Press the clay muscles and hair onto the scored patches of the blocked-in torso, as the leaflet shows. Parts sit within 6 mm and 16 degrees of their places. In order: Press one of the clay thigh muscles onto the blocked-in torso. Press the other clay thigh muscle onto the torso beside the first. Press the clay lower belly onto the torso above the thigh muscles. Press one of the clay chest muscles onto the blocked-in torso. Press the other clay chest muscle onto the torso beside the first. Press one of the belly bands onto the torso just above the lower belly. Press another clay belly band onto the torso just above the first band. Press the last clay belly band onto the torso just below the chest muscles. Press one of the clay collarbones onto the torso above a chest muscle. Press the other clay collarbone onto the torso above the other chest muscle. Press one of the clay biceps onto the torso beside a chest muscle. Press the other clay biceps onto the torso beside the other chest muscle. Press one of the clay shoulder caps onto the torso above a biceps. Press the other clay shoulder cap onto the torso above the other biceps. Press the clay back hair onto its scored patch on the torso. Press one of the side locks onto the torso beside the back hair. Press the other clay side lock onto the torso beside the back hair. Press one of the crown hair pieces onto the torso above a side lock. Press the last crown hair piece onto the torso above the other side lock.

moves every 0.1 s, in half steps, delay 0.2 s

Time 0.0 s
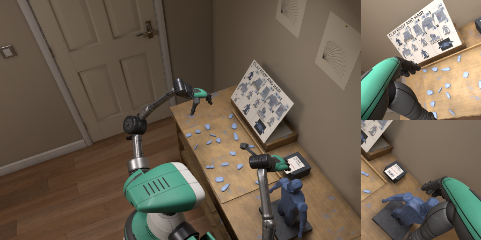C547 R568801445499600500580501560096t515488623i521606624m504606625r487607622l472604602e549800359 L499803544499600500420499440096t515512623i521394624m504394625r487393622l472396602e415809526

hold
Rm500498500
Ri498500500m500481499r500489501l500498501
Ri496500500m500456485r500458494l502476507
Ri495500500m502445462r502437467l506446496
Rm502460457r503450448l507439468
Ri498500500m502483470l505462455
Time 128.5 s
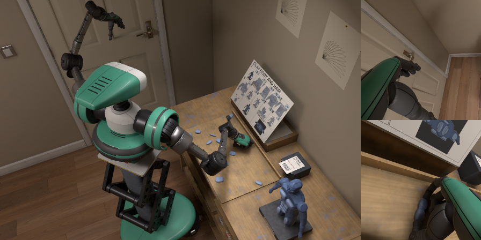C547 R557906558500600500600500494026t516518607i516575607m507543565r490541558l478541553e511832480 L388750646499600500454499411096t515512623i521394624m504394625r487393622l472396602e327768610

R501462498
R502444494499502502500e519472485
R505430485499504504500t500506499i501493498e525462480
R508418475500504513500e528448471
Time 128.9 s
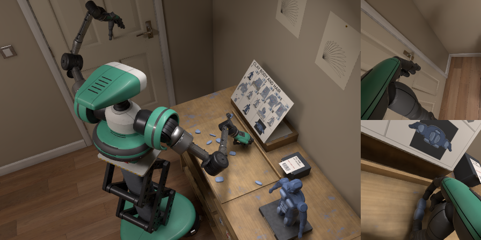C547 R557900558500600500600500494026t517518607i517575608m507545565r490542558l478542552e512830479 L388750646499600500454499411096t515512623i521394624m504394625r487393622l472396602e327768610

R510412466503506524500i500492498m500500499r500501498l500500499
R513412458510506534500
R511420455519508539500
R508428454526510539500e500436437
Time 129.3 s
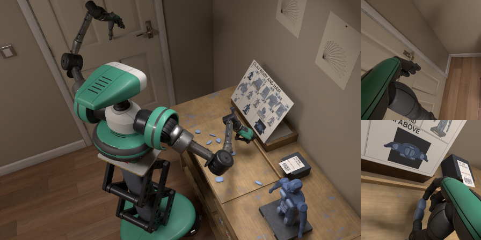C547 R558883553488599502599512490026t516518607i516574608m507545564r490543557l478542552e518820473 L388750646499600500454499411096t515512623i521394624m504394625r487393622l472396602e327768610

R506432452527514535500e474486440
R509434442528518531500e452532446
R511432422533526529500
R512434399539534524500
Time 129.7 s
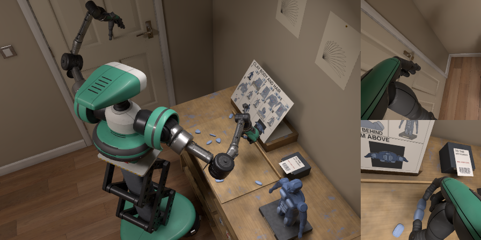C547 R559868544465591521592538487026t516518607i516574608m507545564r490543556l478542551e518809461 L388750646499600500454499411096t515512623i521394624m504394625r487393622l472396602e327768610

R509446381540540514500
R505460372539542503500
R502476369538542493500
R502488369535540481500e363550471
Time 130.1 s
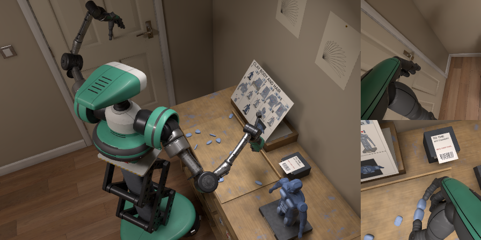C547 R561855525463576553581554479026t516518607i516574608m507545564r490543556l478542551e500822449 L388750646499600500454499411096t515512623i521394624m504394625r487393622l472396602e327768610

R502498369533538474500
R502504369530536469500
R504512370527536464500
R505516372526536462500
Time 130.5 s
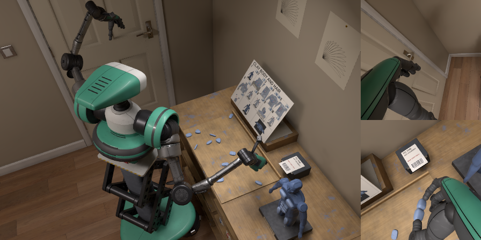C547 R563852499490563577581550469026t516518607i516574608m507545564r490543556l478542551e473833443 L388750646499600500454499411096t515512623i521394624m504394625r487393622l472396602e327768610

R507518375525536459500
R508518377523536459500
R512518378521538458500
R517516382520542456500e485540571
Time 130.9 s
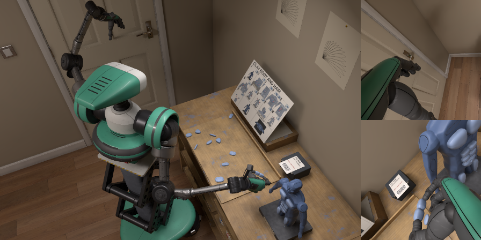C547 R565854474526546585584533456026t516518607i516574608m507545564r490543556l478542551e451841450 L388750646499600500454499411096t515512623i521394624m504394625r487393622l472396602e327768610

R520512391517546457500e504542576
R523508403514550460500e520540579
R528504414509552463500e543542594
R530502430505554468500e564540613
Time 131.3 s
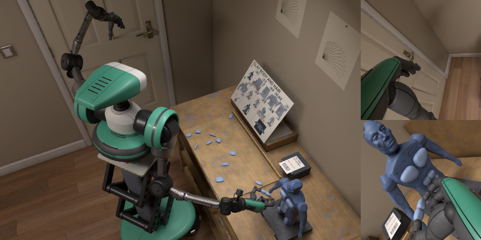C547 R570856450561522576575516436026t516518607i516574608m507545564r490543556l478542551e446849463 L388750646499600500454499411096t515512623i521394624m504394625r487393622l472396602e327768610

R530500455503550476500e573530618
R531498474501544482500e572516607
R536496490500534487500e568504585
R536494498498526491500e554498556
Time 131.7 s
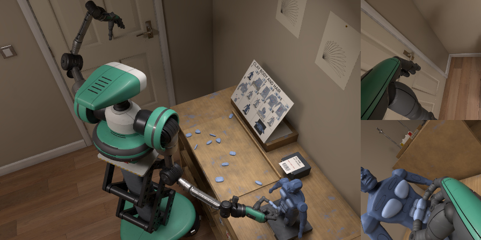C547 R577856436586505551550505414026t516518607i516574608m507545564r490543556l478542551e457856484 L388750646499600500454499411096t515512623i521394624m504394625r487393622l472396602e327768610

R527494502e531496528
hold
R502498501500502500500
hold
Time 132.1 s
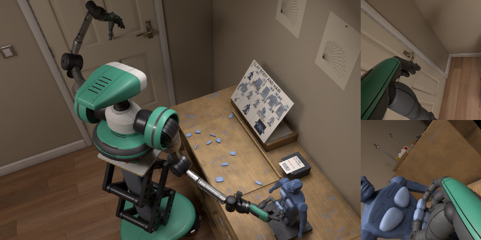C547 R583856435593500537537502407026t516518607i516574608m507545564r490543556l478542551e467856496 L388750646499600500454499411096t515512623i521394624m504394625r487393622l472396602e327768610

hold
hold
hold
hold
hold
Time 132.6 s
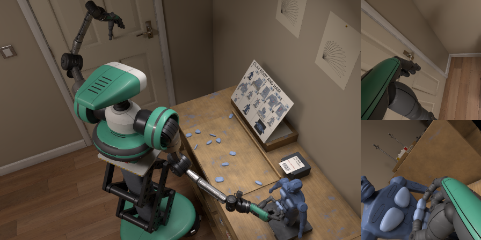C547 R583855435593500537537502407026t516518607i516574608m507545564r490543556l478542551e467856497 L388750646499600500454499411096t515512623i521394624m504394625r487393622l472396602e327768610

R518496510504500501500
R532496518506500502500
R536496519506500502500
R528500512
R522498509
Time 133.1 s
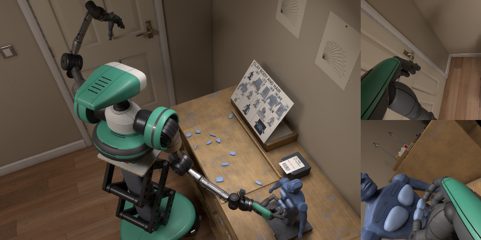C547 R587855437593500537537505407026t516518607i516574608m507545564r490543556l478542551e470856497 L388750646499600500454499411096t515512623i521394624m504394625r487393622l472396602e327768610

R519498508
R513500506
hold
hold
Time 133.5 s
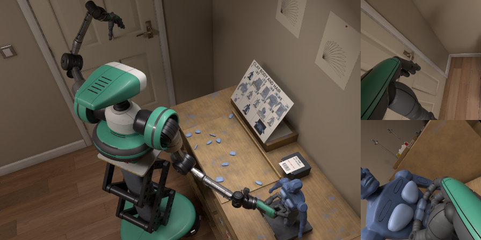C547 R591855439593500536536506407026t516518607i516574608m507545564r490543556l478542551e473855498 L388750646499600500454499411096t515512623i521394624m504394625r487393622l472396602e327768610

hold
R505500504t500503500i501496499m500500499
R501500502t500500501i500500501m500500499
Rt499499500i500501500m500500501
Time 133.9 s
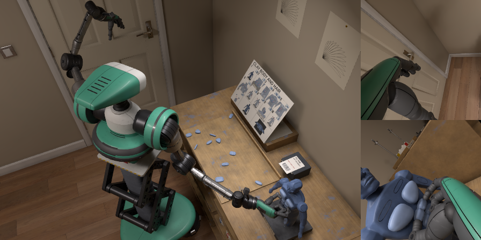C547 R591855439593500536536506407026t516518607i516574608m507545564r490543556l478542551e473855498 L388750646499600500454499411096t515512623i521394624m504394625r487393622l472396602e327768610

Rt499498500i500502500m500500501
Rt500497501i500502500
Rt500497502i500503500
Rt500496503i499504502
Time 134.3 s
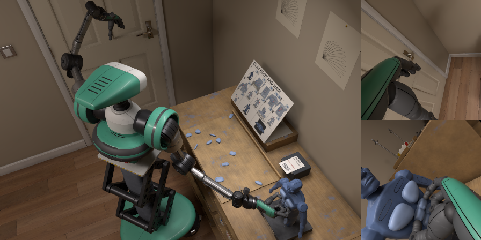C547 R591855439593500537536506407029t516516607i516576607m507545564r490543556l478542551e473855498 L388750646499600500454499411096t515512623i521394624m504394625r487393622l472396602e327768610

Rt499498502i499502502
Rt499498502i499501501
Rt500497501
Rt500497501i500499499
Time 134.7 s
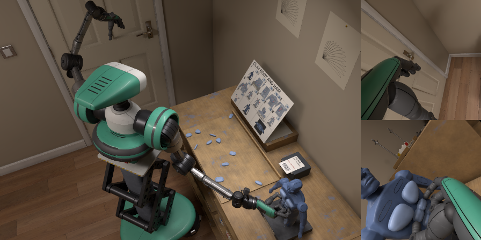C547 R591855439593500537537506407032t515515609i515580609m507545564r490543556l478542551e473855498 L388750646499600500454499411096t515512623i521394624m504394625r487393622l472396602e327768610

hold
Rt500497501
hold
R501500502t500497501
R494500500t500496501
R485500495
R473500492t500499499i500501501m500500501r500500501l500500501
R465498492498500499500t500502499m500499505r500499502l501498503
R463496499494490500500t500503499m500500506r500498506l500499503
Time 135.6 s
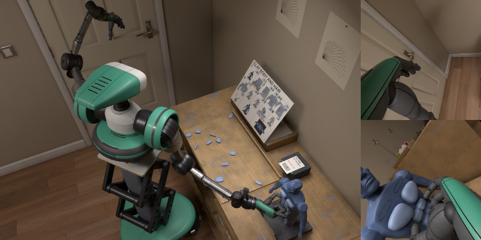C547 R589855439593500537537506407036t515511610i516579608m507545564r490543556l478542551e472856498 L388750646499600500454499411096t515512623i521394624m504394625r487393622l472396602e327768610

R467496507488480498500t500504498i500498498m500499509r500498509l501498507
R470496516482468497500t500504499i500497499m500500505r500499507
R470494522476460495500t500502499i500499499m500500503
R464490529470454495500r500500501
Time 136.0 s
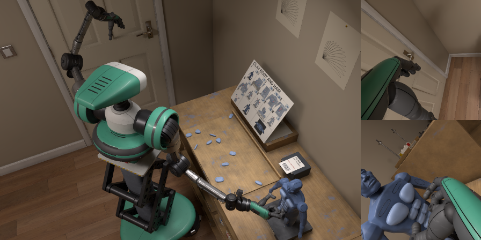C547 R582854438590502543543502410032t516514608i516579609m507544571r490541562l478540555e465857495 L388750646499600500454499411096t515512623i521394624m504394625r487393622l472396602e327768610

R460488536464448495500t500500499
R456488547460446494500
R456486556458444494500
R458488563457444496500
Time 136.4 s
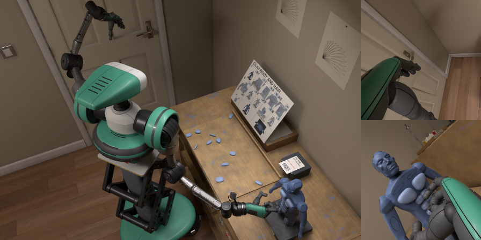C547 R574853445573510567568484428030t516516607i516578608m507544574r490540566l479539559e460856485 L388750646499600500454499411096t515512623i521394624m504394625r487393622l472396602e327768610

R461490568459444496500
R462492576459446496500
R463494583460444494500
R465498588462442495500
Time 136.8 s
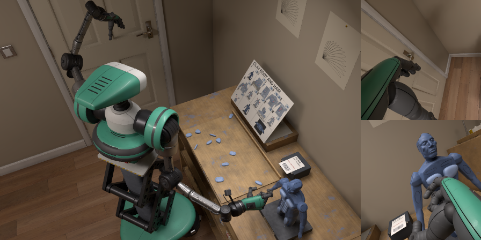C547 R565852458544531584588465467030t516516607i516578608m507544574r490540566l479539559e456854475 L388750646499600500454499411096t515512623i521394624m504394625r487393622l472396602e327768610

R468502593464442493500
R470506600467442492500
R473510605468440488500e527494487
R473514609472438488500
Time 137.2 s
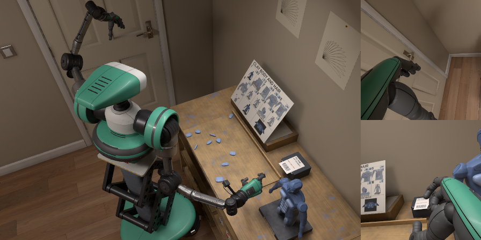C547 R556852476513553584590458513030t516516607i516578608m507544574r490540566l479539559e456852468 L388750646499600500454499411096t515512623i521394624m504394625r487393622l472396602e327768610

R474520613475438486500
R473526617478438483500
R474528620481438480500
R472532621486438477500
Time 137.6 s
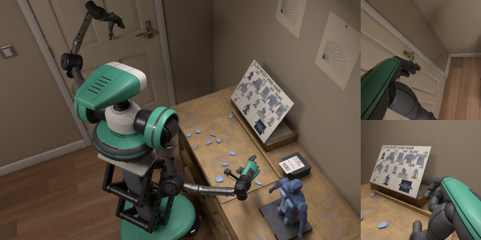C547 R549856497484568571571458556030t516516607i516578608m507544574r490540566l479539559e462851466 L388750646499600500454499411096t515512623i521394624m504394625r487393622l472396602e327768610

R469536622489438474500
R467540622492440472500
R466542621494440471500
R462546618495442469500
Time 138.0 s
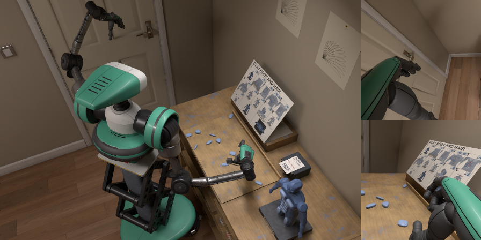C547 R542863521469579553532457584030t516516607i516578608m507544574r490540566l479539559e471851469 L388750646499600500454499411096t515512623i521394624m504394625r487393622l472396602e327768610

R458546617496442465500
R457548614496444463500
R454550611496444463500
R451550608495444463500
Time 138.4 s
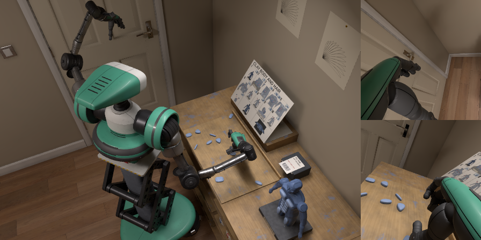C547 R533873544468588536485458590030t516516607i516578608m507544574r490540566l479539559e480851476 L388750646499600500454499411096t515512623i521394624m504394625r487393622l472396602e327768610

R448550603493444462500e534498560
R448552597490446464500e530496566
R451550587487446467500
R458544571484452470500
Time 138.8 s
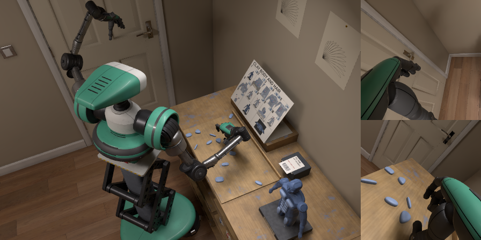C547 R523884566480596521442471576030t516516607i516578608m507544574r490540566l479539559e488850486 L388750646499600500454499411096t515512623i521394624m504394625r487393622l472396602e327768610

R467540553482460476500
R476536537484468483500
R484532524487476488500
R490520514493486494500
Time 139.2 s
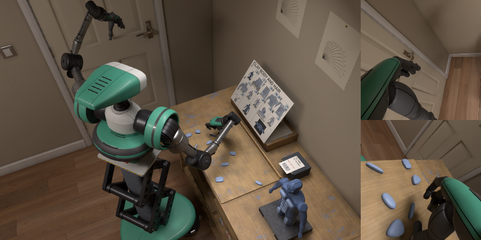C547 R515894580495600506415493552030t516516607i516578608m507544574r490540566l479539559e494848500 L388750646499600500454499411096t515512623i521394624m504394625r487393622l472396602e327768610

hold
R500500500500500500500
hold
R501502498
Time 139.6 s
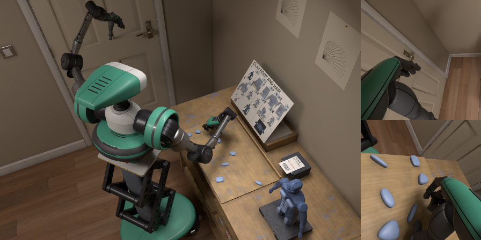C547 R512899583500600500409500542030t516516607i516578608m507544574r490540566l479539559e495846506 L388750646499600500454499411096t515512623i521394624m504394625r487393622l472396602e327768610

R500514494500504500500
R501528490500506500500
R500532492
R501526496
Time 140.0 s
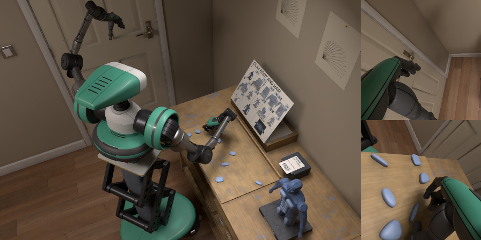C547 R513901582500600499410501543030t516516607i516578608m507544574r490540566l479539559e495846505 L388750646499600500454499411096t515512623i521394624m504394625r487393622l472396602e327768610

R500520500
R499516502
hold
R501504498
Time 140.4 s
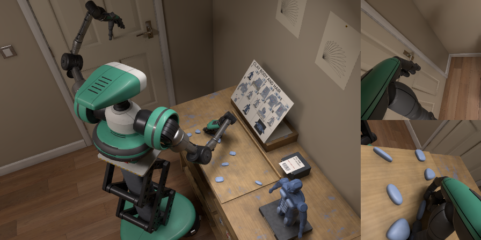C547 R513906582500600499410500544030t516516607i516578608m507544574r490540566l479539559e494847505 L388750646499600500454499411096t515512623i521394624m504394625r487393622l472396602e327768610

hold
R501504498500500500500
hold
R501502498i500500501
R501500498500498500500
Rt501499500
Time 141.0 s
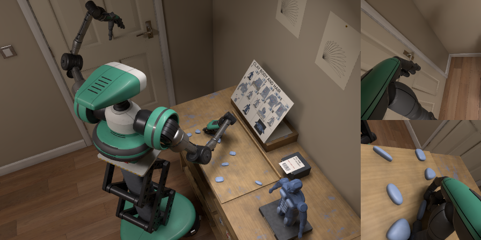C547 R513906582500600500410500544029t516516607i516578607m507544574r490540566l479539559e494847505 L388750646499600500454499411096t515512623i521394624m504394625r487393622l472396602e327768610

Rt500499500
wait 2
Rt501505499i501495500
hold
Ri501495500
